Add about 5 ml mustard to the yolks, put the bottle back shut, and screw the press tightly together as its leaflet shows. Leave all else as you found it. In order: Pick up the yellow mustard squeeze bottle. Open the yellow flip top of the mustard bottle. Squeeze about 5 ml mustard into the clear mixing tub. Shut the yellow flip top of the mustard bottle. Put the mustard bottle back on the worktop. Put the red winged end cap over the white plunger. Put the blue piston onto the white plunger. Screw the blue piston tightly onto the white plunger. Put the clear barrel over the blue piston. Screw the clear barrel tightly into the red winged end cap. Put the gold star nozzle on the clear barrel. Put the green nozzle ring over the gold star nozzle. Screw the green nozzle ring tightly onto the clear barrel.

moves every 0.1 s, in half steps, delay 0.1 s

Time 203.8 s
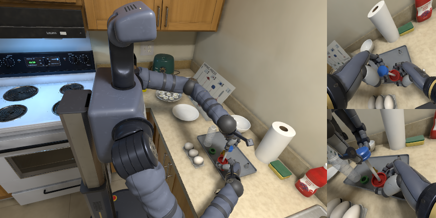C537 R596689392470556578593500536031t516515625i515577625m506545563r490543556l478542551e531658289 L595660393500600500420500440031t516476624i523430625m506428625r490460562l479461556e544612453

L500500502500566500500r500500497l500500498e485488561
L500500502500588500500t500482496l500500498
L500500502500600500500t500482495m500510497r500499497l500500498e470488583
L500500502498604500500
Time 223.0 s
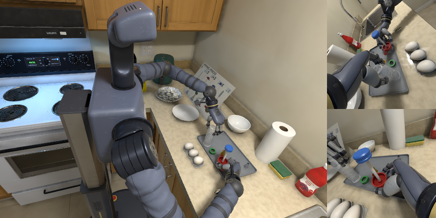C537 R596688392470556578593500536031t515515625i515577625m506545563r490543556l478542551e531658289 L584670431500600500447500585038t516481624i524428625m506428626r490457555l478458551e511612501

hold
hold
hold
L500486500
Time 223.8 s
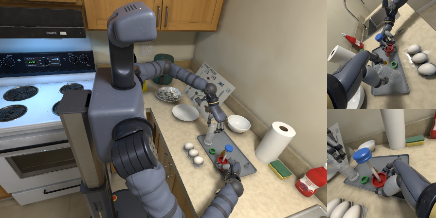C537 R596688392470556578593500536031t515515625i515577625m506545563r490543556l478542551e531658289 L584662430501600500440500580038t516481624i524428625m506428626r490457555l478458551e511609501

L513420453500446500500
L516412448500438500500e542448474
L516410444500434500500
Rt499521495i503479496 L517414440500428500500
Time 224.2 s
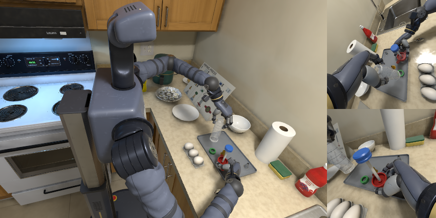C537 R596688392470556578593500536031t515515625i515577625m506545563r490543556l478542551e531659289 L587643419501600501411500546038t516481624i524428625m506428626r490457555l478458551e519598496

L519422436498422502500
L520442432498420500500
L520460432500418500500e574458391
L520474430500416502500e568460376
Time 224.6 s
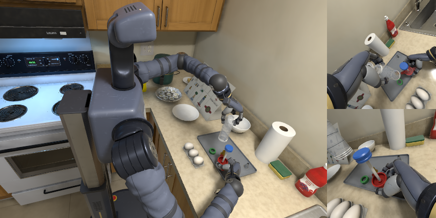C537 R596688392470556577593500536031t515515624i516577625m506545563r490543556l478542551e531658289 L592629403501600500402501480038t516481624i524428625m506428626r490457555l478458551e535589477

L520482434500420500500e557468371
L514496447502438500500e537478394
L509506467502460500500e518478432
L504506486500480500500e507484467
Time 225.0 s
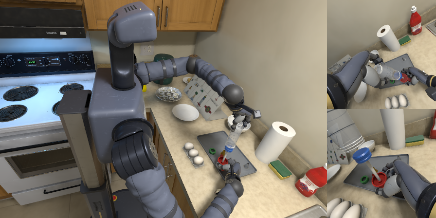C537 R596689392470556578593500536031t515515624i516577625m506545563r490543556l478542551e531658289 L595628393501600501417501444038t516481624i524428625m506428626r490457555l478458551e544583455

Le501494490
Rt501521496
hold
hold
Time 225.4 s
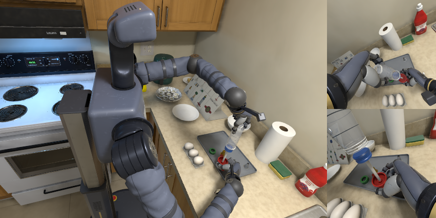C537 R596689392470556578593500536031t515515624i516577625m506545563r490543556l478542551e531658289 L595628393501600500419501442038t516481624i524428625m506428626r490457555l478458551e544582453

L502504502
L501508504500500502500
L501514506
L501522504500500502500
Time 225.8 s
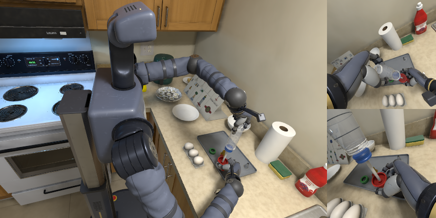C537 R596689392470556578593500536031t515515624i516577625m506545563r490543556l478542551e531658289 L595630394500600500419500442038t516481624i524428625m506428626r490457555l478458551e544583454

L502522502
L500516500
L500508500
L500504500
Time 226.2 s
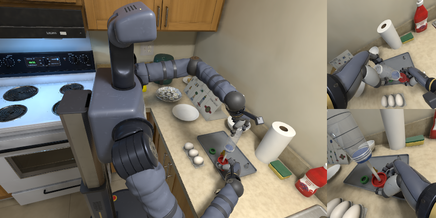C537 R596689392470556578593500536031t515515624i516577625m506545563r490543556l478542551e531658289 L595633394499600500419500442038t516481624i524428625m506428626r490457555l478458551e544585454

hold
Rt502521496i501479496
hold
L500506500
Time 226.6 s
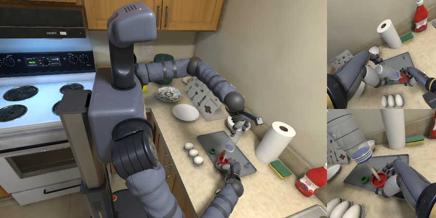C537 R596689392470556578593500536031t516515624i516577625m506545563r490543556l478542551e531658289 L595634394499600500419500442038t516481624i524428625m506428626r490457555l478458551e544585454

R500504502 L500524500
L500546500
R500504500 L500566500e502528502
L500572500
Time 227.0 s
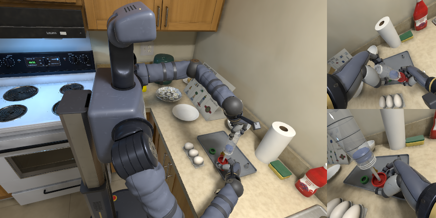C537 R596689392470556578593500536031t516515624i515577625m506545563r490543556l478542551e531659289 L595643394499600500419500442038t516481624i524428625m506428626r490457555l478458551e545590454

L500564500
L500552500
L500538500
L500526500498500498500
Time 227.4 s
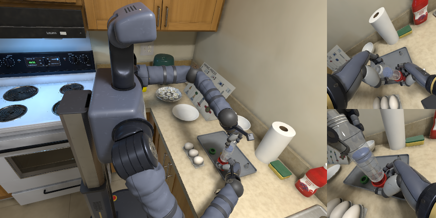C537 R596689392470556578593500536031t517515624i515577625m506545563r490543556l478542551e531659289 L595655394500600500419500442038t516481624i524428625m506428626r490457555l478458551e545596454

L500520502
L500518502
L500516500
L500512500t500481496i498509498m500510496
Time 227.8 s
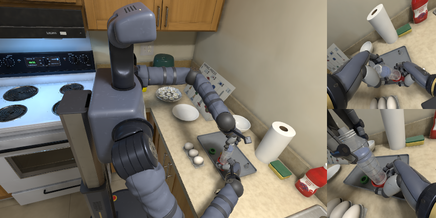C537 R596689392470556578593500536031t516515624i515577625m506545563r490543556l478542551e531659289 L595658394501600499419500442038t516481624i524428625m506428626r490457555l478458551e545598454

L500512500
Lt500479495i498510498m500511496
hold
hold
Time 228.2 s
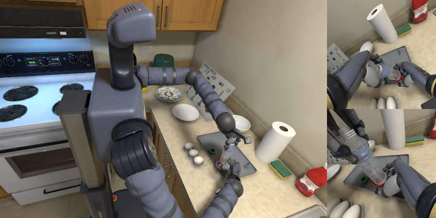C537 R596689392471556578593499536031t516515624i515577625m506545563r490543556l478542551e531659289 L595658394501600499419500442038t516481624i523428625m506428625r490457555l478458551e545599454

L500510502502510502500
L500510502502524502500e495494518
Rt499521496 L500510502500534502500e492492529
L498510502500540500500e489496537
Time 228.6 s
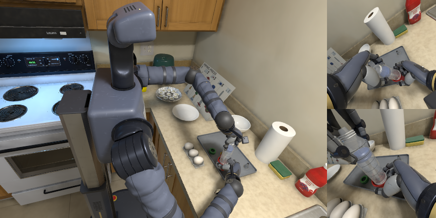C537 R596689392471556578593499536031t516515624i515577625m506545563r490543556l478542551e531658289 L595658394500600500411500455038t516481624i523428625m506429625r490457555l478458551e544597458

L498510500500544500500e489496535
L500510500500546502500
L500510500500546502500
L500510502500544500500
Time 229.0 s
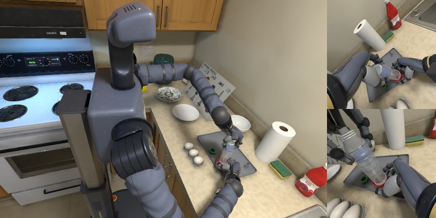C537 R596689392471556578593499536031t516515624i515577625m506545563r490543556l478542551e531659289 L595658394501600499401501490038t518481624i523428625m506429625r490457555l478458551e542596465

L500510502502538500500
L500510500502530502500t496479496m500510497
L498510500500518502500
hold
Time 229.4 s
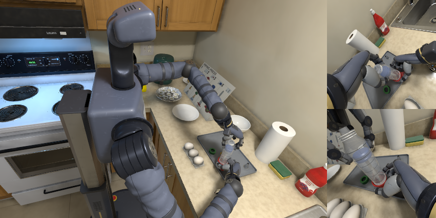C537 R596689392471556578594500535031t516515624i515577625m506545563r490543556l478542551e531659289 L595658394501600500400501507038t517481624i523428625m506429625r490457555l478458551e540596470

hold
hold
L498510502500512500500
L498508502500524500500
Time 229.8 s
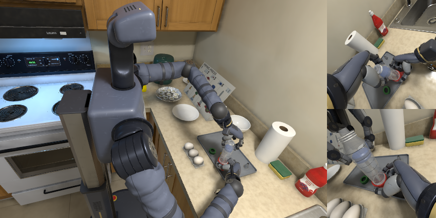C537 R596689392470556578593500536031t516515624i516577625m506545563r490543556l478542551e531658289 L595659394501600500401501514038t515481624i523428625m506428625r490457555l478458551e539597471

L502504502500532500500e491494519
L502502502500540502500
L502502502500544500500
L502502502500544500500
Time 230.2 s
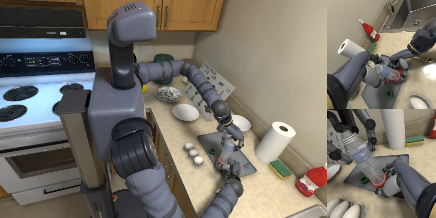C537 R596689392470556578593500536031t516515624i515577625m506545563r490543556l478542551e531658289 L595659394500600500408500538038t515481624i523428625m506428625r490457555l478458551e537596475

L501502504500544500500
R500504500 L501502504500542500500
L500502502500536500500
Re500502500 L500502502500528500500e497496504
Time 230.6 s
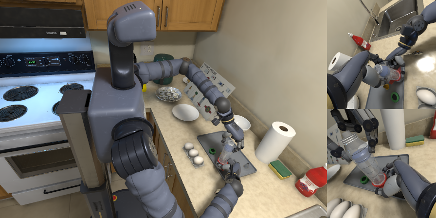C537 R596689392470556578593500536031t516515624i515577625m506545563r490543556l478542551e531658289 L595659394500600500424500564038t515481624i523428625m506428625r490457555l478458551e536596477

L502500502500516500500
hold
hold
L500502500
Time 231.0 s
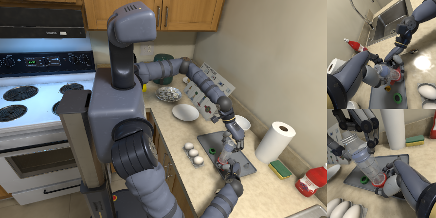C537 R596689392470556578593500536031t516515624i515577625m506545563r490543556l478542551e531658289 L595659394500600500428500570038t515481624i523428625m506428625r490457555l478458551e535595477

hold
hold
hold
hold
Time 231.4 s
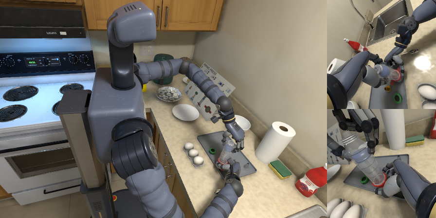C537 R596689392470556578593500536031t516515624i515577625m506545563r490543556l478542551e531658289 L595659394500600500428500570038t515481624i523428625m506428625r490457555l478458551e536595477

hold
hold
hold
hold
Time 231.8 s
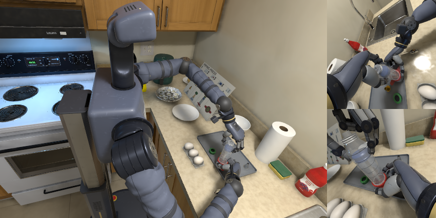C537 R596689392470556578593500536031t516515624i515577625m506545563r490543556l478542551e531658289 L595659394500600500428500570038t515481624i523428625m506428625r490457555l478458551e536595477

Rt498521497
Lt501479495
hold
hold
